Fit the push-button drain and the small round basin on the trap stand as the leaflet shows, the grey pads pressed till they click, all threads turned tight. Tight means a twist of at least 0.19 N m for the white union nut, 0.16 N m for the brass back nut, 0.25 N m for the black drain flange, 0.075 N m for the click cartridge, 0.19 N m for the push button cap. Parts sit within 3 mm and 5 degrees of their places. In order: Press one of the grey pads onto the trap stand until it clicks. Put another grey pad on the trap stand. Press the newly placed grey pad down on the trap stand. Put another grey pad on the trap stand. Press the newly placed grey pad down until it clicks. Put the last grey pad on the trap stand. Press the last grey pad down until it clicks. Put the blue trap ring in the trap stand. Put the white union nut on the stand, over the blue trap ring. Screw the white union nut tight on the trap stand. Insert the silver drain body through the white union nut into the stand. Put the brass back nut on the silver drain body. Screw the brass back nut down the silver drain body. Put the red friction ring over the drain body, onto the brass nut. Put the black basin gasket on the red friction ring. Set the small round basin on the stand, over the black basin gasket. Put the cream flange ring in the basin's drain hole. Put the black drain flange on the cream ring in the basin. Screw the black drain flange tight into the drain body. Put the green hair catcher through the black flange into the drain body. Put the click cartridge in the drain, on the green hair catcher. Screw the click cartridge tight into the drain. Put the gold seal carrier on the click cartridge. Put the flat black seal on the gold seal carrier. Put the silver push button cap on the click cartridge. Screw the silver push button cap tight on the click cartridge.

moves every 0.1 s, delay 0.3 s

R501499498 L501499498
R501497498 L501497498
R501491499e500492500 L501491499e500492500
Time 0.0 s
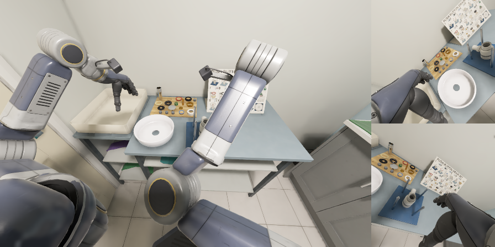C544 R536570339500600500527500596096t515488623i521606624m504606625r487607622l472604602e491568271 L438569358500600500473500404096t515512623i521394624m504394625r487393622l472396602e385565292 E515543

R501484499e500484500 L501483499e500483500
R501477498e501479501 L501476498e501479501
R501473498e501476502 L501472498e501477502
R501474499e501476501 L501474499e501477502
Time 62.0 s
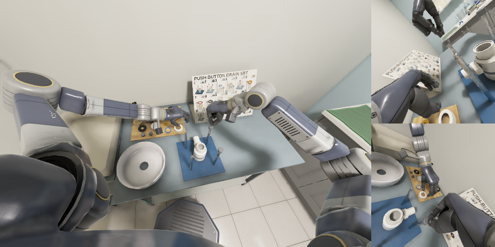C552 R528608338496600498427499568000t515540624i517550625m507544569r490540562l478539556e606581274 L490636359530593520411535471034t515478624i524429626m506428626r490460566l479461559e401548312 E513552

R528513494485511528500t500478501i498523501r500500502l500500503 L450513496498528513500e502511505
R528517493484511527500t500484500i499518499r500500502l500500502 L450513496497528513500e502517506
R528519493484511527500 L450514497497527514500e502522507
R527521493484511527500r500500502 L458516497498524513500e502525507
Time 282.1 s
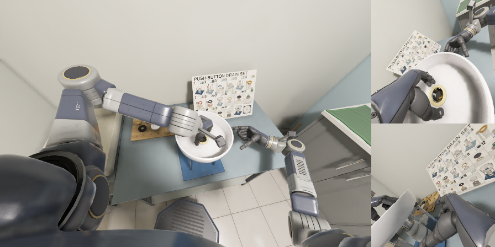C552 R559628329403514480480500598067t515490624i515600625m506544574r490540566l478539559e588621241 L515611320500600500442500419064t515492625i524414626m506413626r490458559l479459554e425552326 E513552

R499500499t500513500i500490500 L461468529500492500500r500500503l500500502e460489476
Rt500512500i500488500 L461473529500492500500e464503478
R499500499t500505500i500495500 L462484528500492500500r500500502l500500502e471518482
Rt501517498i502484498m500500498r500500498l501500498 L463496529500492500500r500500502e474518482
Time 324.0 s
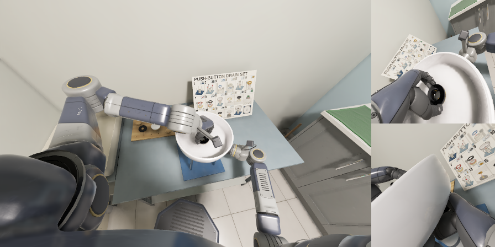C552 R517631321403514480480500598013t515528624i515567625m507546563r490543556l478542551e562632229 L516613321499600500427500432050t516485624i523418625m506420625r490460559l479461553e421558324 E513552

Rt505536484 L499503500500537500500t498486498i500509500m500504500l500500501
L500503500500538500500t498480497i500511499m500508499r499499498l500499498e505516503
L500503500500542501500t497482497
L500503500500547501500t496485498i499509499m501506499l501499498e528519512
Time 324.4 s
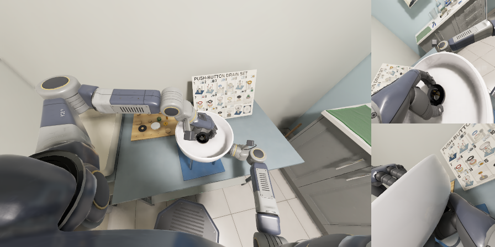C552 R517630321403514480480500598013t515528624i515567625m507546563r490543556l478542551e562632229 L515612321500600500401500485052t516486625i523419625m506419625r490459560l479460555e412557320 E513552

L500503500500551500500t496488498i499508499m501505499r500499497l500499498
L501503500500554500500t496490499i499506500m501503500e544508515
L501503500500555501500t496491499
L501503500500554501500t497492499i500505500m500502500e555496512
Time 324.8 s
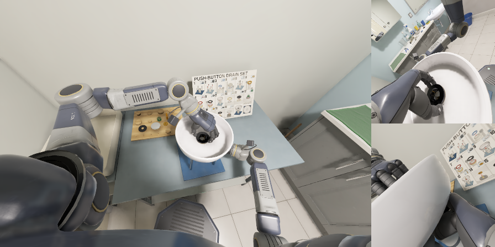C552 R517630321403514480480500598013t515528624i515567625m507546563r490543556l478542551e562632229 L515612321500600501411500545050t516485624i524420625m506420625r490458558l478459553e418564323 E513552

L501503499500538501500t499497500i500503500m500501500
L501503499500517500500t500501500i500500499m500500499r500500501
Lt500502500i500498500m500498500
Lt499503500i500497500m500497500
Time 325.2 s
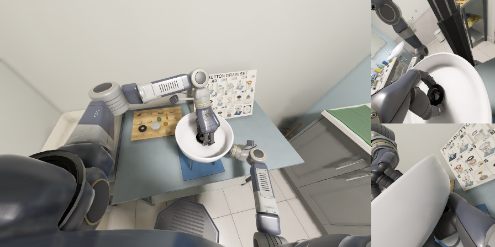C552 R517630321403514480480500598013t515528624i515567625m507546563r490543556l478542551e561632229 L515612321500600500470500596051t515485624i524420626m506419625r490457556l478458551e438565328 E513552

Lt499504500i500496500m500496500
Lm500496500
Lt498504500i500496500
L499502500500500500500t498505500m500497500
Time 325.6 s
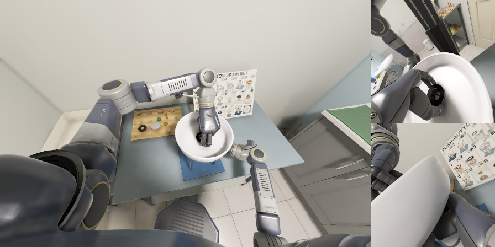C552 R517630321403514480480500598013t515528624i515567625m507546563r490543556l478542551e561632229 L516612321500600500485500599054t517487624i524418625m506418625r490457557l478458551e442565329 E513552

L499502500t497505500i500499500
hold
Li500501500m501499501
hold
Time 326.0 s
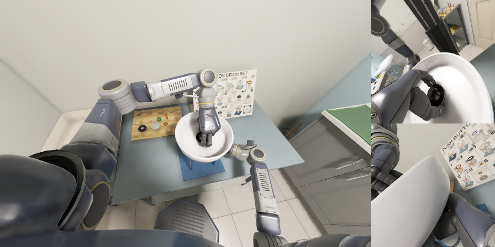C552 R517630321403514480480500598013t515528624i515567625m507546563r490543556l478542551e561632229 L515612321500600500485500599060t516489624i524414625m506415625r490457557l478458551e442565329 E513552

hold
L499503500500480500500t499506500i500498500m500496501r500501502l500500501e482502498
L499503500500459500500r500502504l501502505
L498503500500452500500m499496501r500501503l500501503e455504490
L499503500500451500500r500502504l501503504
L500504500501451500500t502498500i500501500m499501500r500501506l501501505e459495486
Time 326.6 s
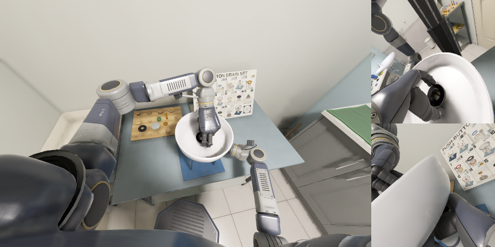C552 R517630321403514480480500598013t515528624i515567625m507546563r490543556l478542551e561632229 L515612321500600500473500596064t514493624i524415625m507413625r490457557l478458552e439565329 E513552

L500504499501452500500t502490500i499504500m499506500r500501504l501501503e463486486
L499503499501455500500t502481500i499508500m499510500r500499499l500499499e474478489
L499503499500459500500t502478499i499510500m499512500r500500497l501500497e483467492
L499503499500463500500t502481498i499509500m499511499r500500497l501499497
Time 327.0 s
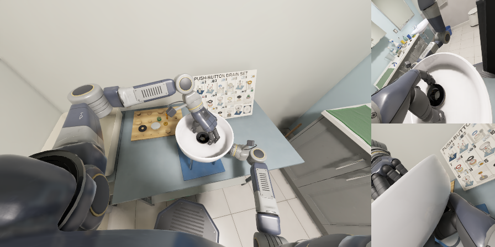C552 R517630321403514480480500598013t515528624i515567625m507546563r490543556l478542551e562632229 L516612321500600500416500554072t514497624i524413625m508409625r490460563l479461557e420565324 E513552

L500503498500465500500t502489498i500509499r500500497l501499498e499474498
L500504497500466500500t503493500i499508500m500505500l500500498e503501502
L500503499500474500500t504484498i499512499m500509499r500500497l500500498e505518504
L500503499500487500500t507471494i498517498m500514497r500499497l500499498
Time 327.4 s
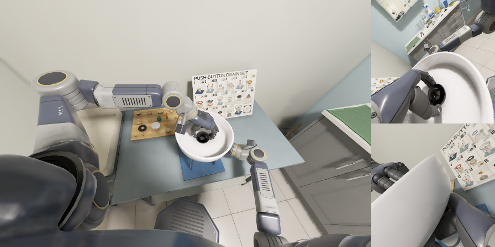C552 R517630321403514480480500598013t515528624i515567625m507546563r490543556l478542551e562632229 L515612321500600500400500495050t512484624i524420625m506419625r490460562l479461556e412551320 E513552

L500504499500504501500t508469492m500514496l500499498e501498501
Re501499500 L499503499500521501500t508470493i497517497m500514497r500499498e496497498
L499504498500531500500t506473494i498516497m500512497r500499498l500499499
Re503502501 L499504497500535500500t502482497i498513498m500508499l500499498e500515500
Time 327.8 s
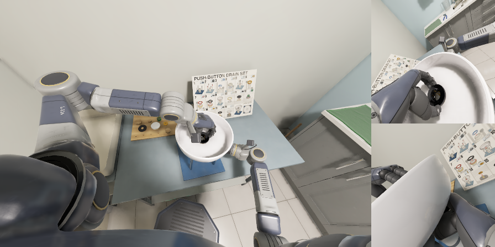C552 R517630321403514480480500598013t515528624i515567625m507546563r490543556l478542551e562632229 L515612321500600500408500460048t511485624i525422625m506421625r490459559l479460553e413554321 E513552

L499504498500537501500t500485498i499511499m501505500e506519504
L499504498500539501500t499490499i499509499m501504500r499499499e513522507
L499504498500542501500t499489498i500510499e522522510
L499504498500549501500t499486498i500511499m501506499e535518514
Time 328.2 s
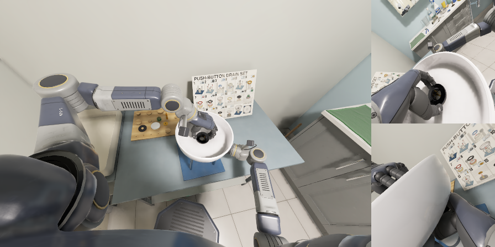C552 R517630321403514480480500598013t515528624i515567625m507546563r490543556l478542551e562632229 L515612321500600500400500499048t516484624i524421625m506422625r490458557l478459551e412555320 E513552

L499504498500553501500t499481497i499513498m501508498e543513515
L498504498500547501500t499478496i499515498m501509498e543505513
L498504499500540501500e537500509
L498503499500537501500t498479496e536498507
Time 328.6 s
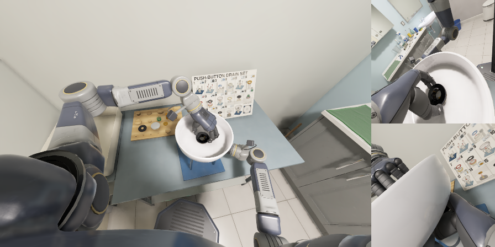C552 R517630321403514480480500598013t515528624i515567625m507546563r490543556l478542551e562632229 L516612322500600501419500558049t516485624i524421625m506421625r490457556l478458550e421563324 E513552

L498503499500536501500t498480496i499514498
L498503500500535501500
L497503500500531501500e531494502
L497503500501519501500t496481496
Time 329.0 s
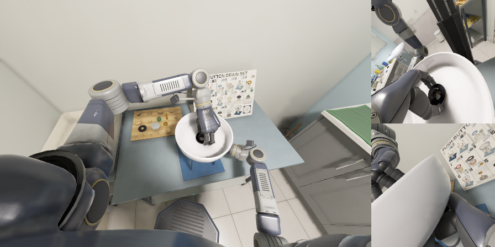C552 R517630321403514480480500598013t515528624i515567625m507546563r490543556l478542551e561632229 L516612321501600500468500595048t516484624i524421625m506421625r490457556l478458550e438564329 E513552

hold
L497503501500502500500
hold
Lt497487498i500509499m501505499
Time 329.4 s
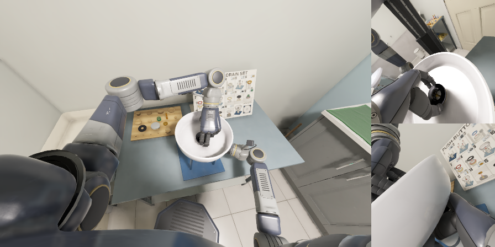C552 R516630321403514480480500598013t515528624i515567625m507546563r490543556l478542551e561632229 L516612321500600500508500600048t516484624i523421625m506421625r490457556l478458550e449562330 E513552

Lt499497500i500502500m500501500
Lt500501500i500499500m500499500
Lt500503500i500498500m500498500
Lt500504500i500497500m501497500
L497503500t500507500i500495500m501495500r500500501l500500501
Rt503536484 Lt500512500i500490500m501490500r500501504l501503503
Lt500513500i501489500m501489500l500501504
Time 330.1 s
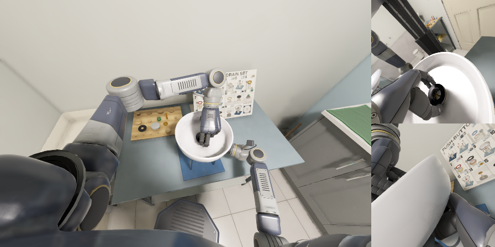C552 R517630321403514480480500598013t515528624i515567625m507546563r490543556l478542551e562632229 L516612321500600500509500600051t515485624i523419625m505420625r490457556l478458550e449562329 E513552

Lt500511500i501490500m501490501r500502507l501502506
Li501493500r500500504
Lt500502500i500496499m501496501r500501505l501501504
Lt500496501i500501500m501500501l500500503
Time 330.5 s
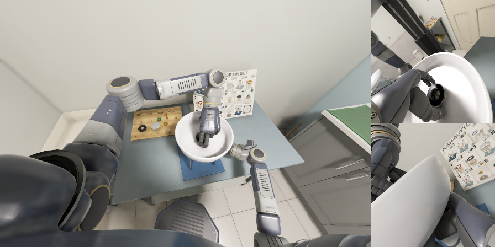C552 R517630321403514480480500598013t515528624i515567625m507546563r490543556l478542551e562632229 L516612321500600500510500600069t515495624i523411625m506412625r490458559l478460553e450562329 E513552

Lt501484501i499508501m500506500r500501501l500500501
Lt501472499i499514501m500512499r500500497l500499498
Lt502465496i499516500m500516498l501499497
L499500500500499500500t502472496i499513500m500510499
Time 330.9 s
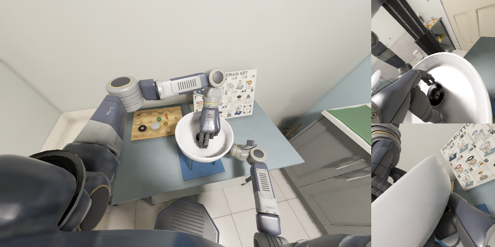C552 R517630321403514480480500598013t515528624i515567625m507546563r490543556l478542551e562632228 L516612321500600499510501600078t515500624i524404625m506410625r490459565l479461558e449562329 E513552

L497489502500495500500t501484497i500511499m500512499r500500497l501499498
L493477506500488500500t502481496i500510499m500516498l500499498
L486473513500477500500t501485496i500510498r500500497l500500498
L480474518500467500500t499511502i501502500m500499501r500500499l501500500e458489496
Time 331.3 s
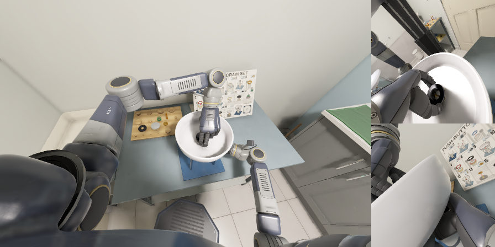C552 R517630321403514480480500598013t515528624i515567625m507546563r490543556l478542551e562632229 L516612322500600500509500600050t515482624i523418626m506417625r490459562l479460556e449562329 E513552

L478475520500463500500r500500505l500501505e455487492
L478476520500463500500m500495502e455488489
L482480517500467499500t500506501l500501504
L490489509500482500500r500500502
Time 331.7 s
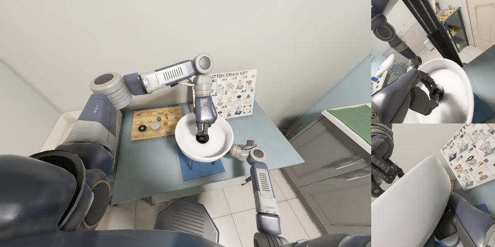C552 R517630321403514480480500598013t515528624i515567625m507546563r490543556l478542551e561632228 L510602327500600500476500597020t516465621i523429624m506432623r490460559l479460554e437558329 E513552

hold
L501500499r500500501
R501500499 L500499500500499500500
L496494503500492500500
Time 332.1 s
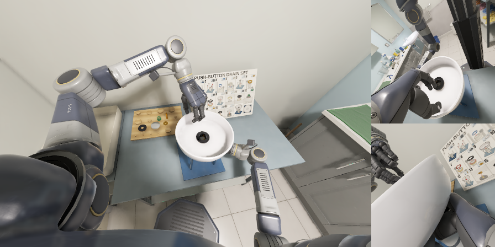C552 R517629321403514480480500598013t515528624i515567625m507546563r490543556l478542551e562632229 L503592334500600500437500577038t515479624i524427625m506427625r490460565l479461559e422554325 E513552

L491489508501483500500
L485490514501474499500e473494487
L481494518500466500500e467493482
L479502519500463500500e466495479
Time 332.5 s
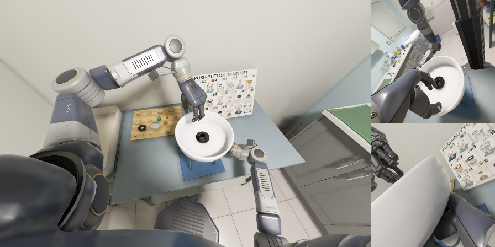C552 R517629321403514480480500598013t515528624i515567625m507546563r490543556l478542551e562632228 L502591335499600499432500574038t515480624i524427625m506427625r490460566l479461559e420553324 E513552

L479510520500463500500e467497477
L479518520500463500500e472498478
L480524520501463500500e475497478
L480526519501463500500e480495480
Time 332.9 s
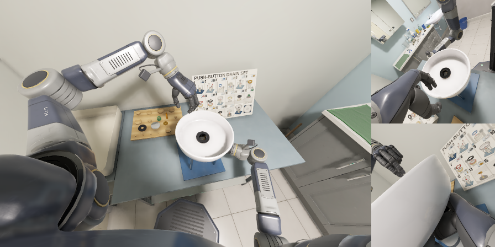C552 R517629321403514480480500598013t515528624i515567625m507546563r490543556l478542551e562632228 L495589343499600500406500534038t515480624i524427625m506427625r490460566l479461559e407550316 E513552

L480527519501463500500e484490482
L480528520501463500500e491484487
L480528520500463500500e496489493
L480527519500463500500e499496498
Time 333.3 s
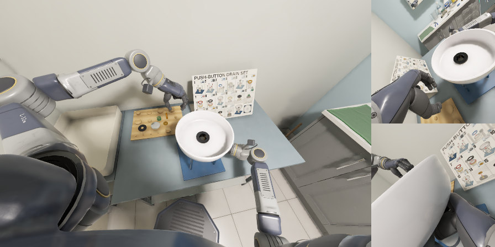C552 R517629321403514480480500598013t515528624i515567625m507546563r490543556l478542551e562632229 L485599352499600500402499478038t515480624i524427625m506427625r490460566l479461559e395549307 E513552

L481528519501462500500e504497504
L481528520501462500500e508499509
L481527520501463501500
L480528521501462501500
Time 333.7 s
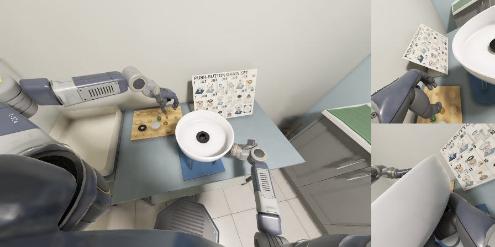C552 R517629321403514480480500598013t515528624i515567625m507546563r490543556l478542551e562632229 L476612362500600499430499429038t515480624i524427625m506427625r490460566l479461559e393544303 E513552

L480528521501462501500e516523519
L480528521500462501500e519523520
L480527521500462501500e523525521
Re502500501 L480528521500462501500e525525520
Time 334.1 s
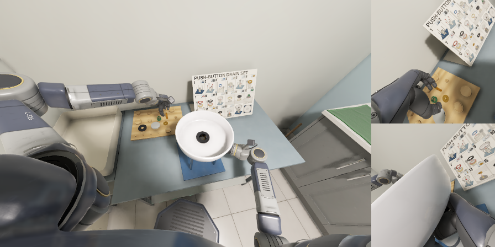C552 R517629321403514480480500598013t515528624i515567625m507546563r490543556l478542551e562632229 L467624371501600500479500402038t515480624i524427625m506427625r490460566l479461559e396548308 E513552

L481528520501463501500e529525520
L483529517501468502500
L487528512500476501500
L493517506500487501500
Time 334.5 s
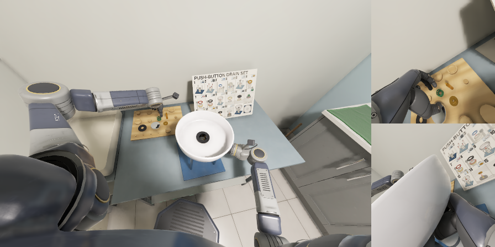C552 R517629321403514480480500598013t515528624i515567625m507546563r490543556l478542551e562632228 L458637380501600499536499407038t515480624i524427625m506427625r490460566l479461559e405558315 E513552

L498505501500495501500
hold
hold
hold
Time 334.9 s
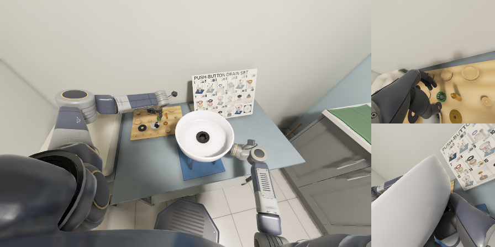C552 R517629320403514480480500598013t515528624i515567625m507546563r490543556l478542551e562632228 L453648386500600500567500425038t515480624i524427625m506427625r490460566l479461559e413567320 E513552

hold
L502499499
L502498499
hold
hold
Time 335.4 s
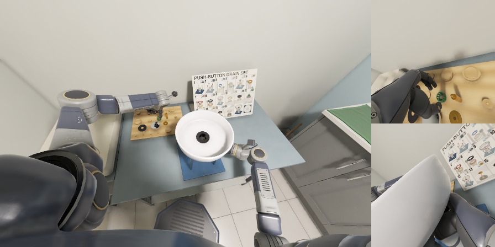C552 R517629321403514480480500598013t515528624i515567625m507546563r490543556l478542551e562632228 L453648386500600500568500426038t515480624i524427625m506427625r490460566l479461559e414567320 E513552

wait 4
L500509499
L499518499e505508501
L499519500
L500514500
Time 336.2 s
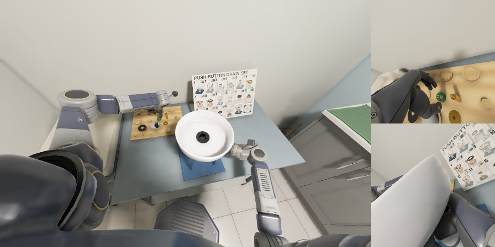C552 R517629321403514480480500598013t515528624i515567625m507546563r490543556l478542551e562632228 L453647386500600500568500426038t515480624i524427625m506427625r490460566l479461559e414567320 E513552

L500508499
hold
hold
Lt500497500i500503500m500504500
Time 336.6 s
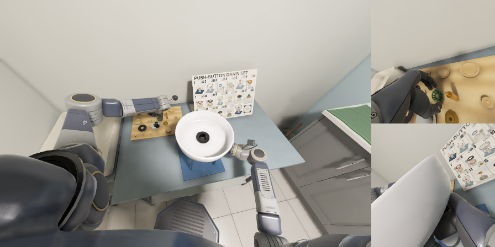C552 R517629321403514480480500598013t515528624i515567625m507546563r490543556l478542551e562632228 L453655387500600500568500426038t515480624i524427625m506427625r490460566l479461559e416571320 E513552

Lt500493500i500507500m500507500
Lt500496500i500502500m500502500
L501499499500501500500t500499500i500502500m500502500
Lt500497500i500504500m500505500
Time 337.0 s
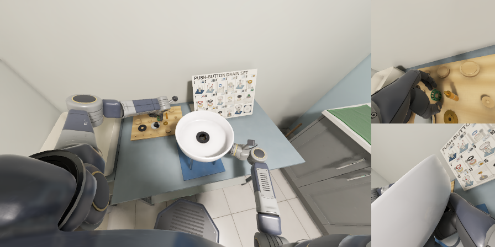C552 R517629321403514480480500598013t515528624i515567625m507546563r490543556l478542551e562632228 L452656387500600500568500426035t515478624i524429625m506429625r490460566l479461559e416572320 E513552

Li500504500m500505500
L500499499i500505500m500504500
Lt499500500i499500500m500501500
Lt500496499i499502499m500502499r500500499
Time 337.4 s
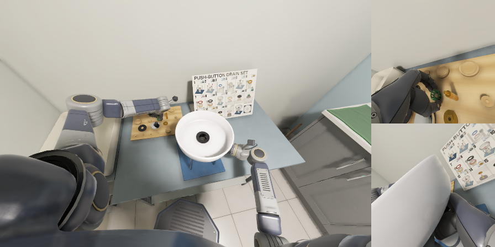C552 R517629321403514480480500598013t515528624i515567625m507546563r490543556l478542551e562632228 L453656387500600500567500426026t515474624i524434625m506434625r490460566l479461559e416572320 E513552

Lt500491498i499503499m500504498r500500497l500500497
Lt501489497i500505499m500505498l501500497
Lr500500497
Lt501490498i499505499m500505499r500500497l501499498
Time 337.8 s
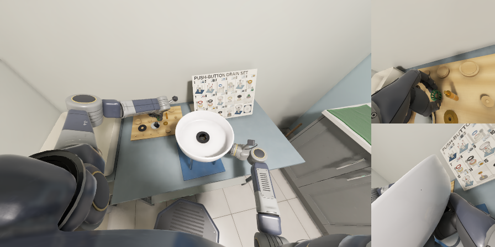C552 R517629321403514480480500598013t515528624i515567625m507546563r490543556l478542551e562632228 L453656387500600500567500426023t515473624i523435625m506435625r490460565l479461559e416572320 E513552

Ll501499498
Lr500500497l500500498
L501497498m499506498r500499497l500500498
L503486497500501500500
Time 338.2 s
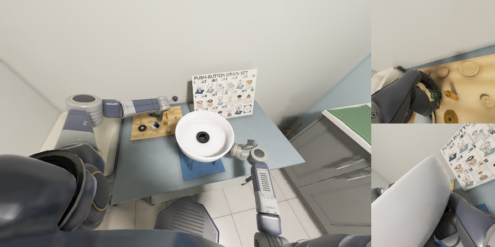C552 R517629321403514480480500598013t515528624i515567625m507546563r490543556l478542551e562632228 L453656387500600500567500426021t515472624i524436625m507435625r490460561l479460556e416572320 E513552

L506473494500503500500r500499497l500499498
L514464484500509500500e488477497
L522460475500514500500e487472496
L527458471500516500500r500499499l500499499e489472496
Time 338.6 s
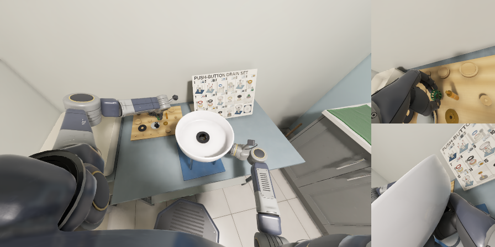C552 R517629320403514480480500598013t515528624i515567625m507546563r490543556l478542551e562632228 L454652386500600500566500425021t516472624i523436625m506436625r490459558l479460553e415571320 E513552

L529458470500517500500e493474496
L528459470500517500500e495475496
L528458471499517500500e496475496
L528458470499518500500e498477496
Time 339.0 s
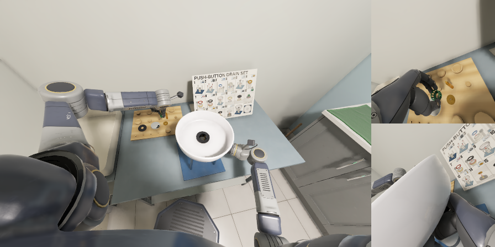C552 R517629321403514480480500598013t515528624i515567625m507546563r490543556l478542551e562631228 L463634375500600500549500413021t516472624i523436625m506436625r490458557l478459552e410559319 E513552

L528458471500518500500e499476496
L529459470500517500500e502478497
L529458470499517500500e503489499
L529458470499517500500e503496501
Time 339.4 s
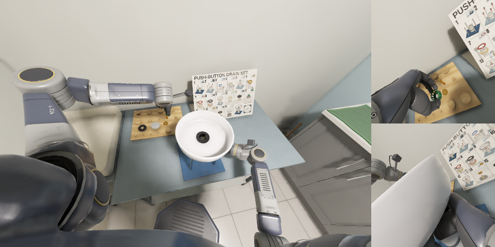C552 R517629321403514480480500598013t515528624i515567625m507546563r490543556l478542551e562632228 L475616362500600501524501403021t516472624i523436625m506436625r490458556l478459551e408548317 E513552

L528460471499517500500e505501504
L529468470499518500500e508505507
L530477469500518500500t499490498r499499499
L531490468500519500500
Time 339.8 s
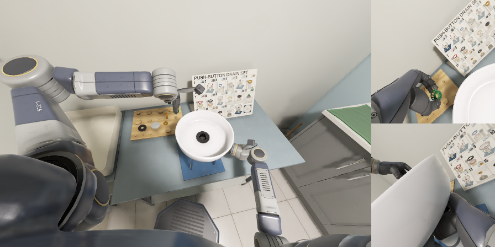C552 R517629321403514480480500598013t515528624i515567625m507546563r490543556l478542551e562632229 L488598350500600500498500400021t516472624i523436625m506436625r490458556l478459551e408542316 E513552

L532503466499520499500
L533516465499520499500
L533525466500520500500e522512513
L528529470500517500500e522513511
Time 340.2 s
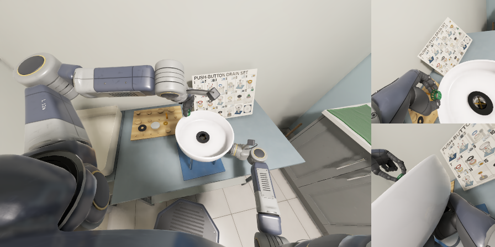C552 R517629321403514480480500598013t515528624i515567625m507546563r490543556l478542551e562632229 L501590336499600500470500405021t514472624i523436625m506436625r490457556l478458551e414542319 E513552

L521528477500513500500e518513508
L511518487500507499500
hold
L500499499
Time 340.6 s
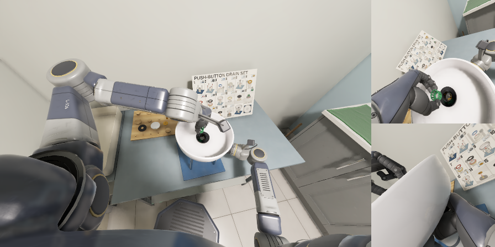C552 R517629321403514480480500598013t515528624i515567625m507546563r490543556l478542551e562632229 L514601322499600500445500417021t514472624i523436625m506436625r490457556l478458551e423548324 E513552

L500499499
hold
Lt501490497
hold
hold
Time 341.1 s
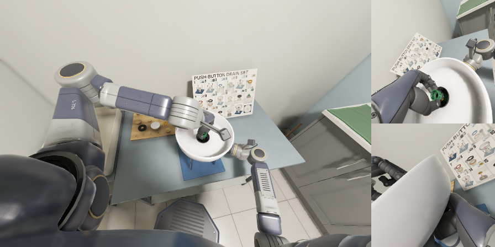C552 R517629321403514480480500598013t515528624i515567625m507546563r490543556l478542551e562632229 L516604320500600500442500419021t514472624i523436625m506436625r490457556l478458551e426550326 E513552

hold
hold
hold
L499500499
hold
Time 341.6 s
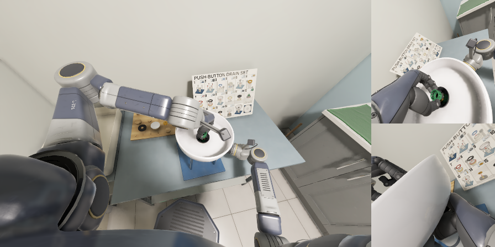C552 R517629321403514480480500598013t515528624i515567625m507546563r490543556l478542551e562632229 L516604320500600500442500419021t514472624i523436625m506436625r490457556l478458551e426550326 E513552

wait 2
L501506499
L501511500
L500510499
L500507499
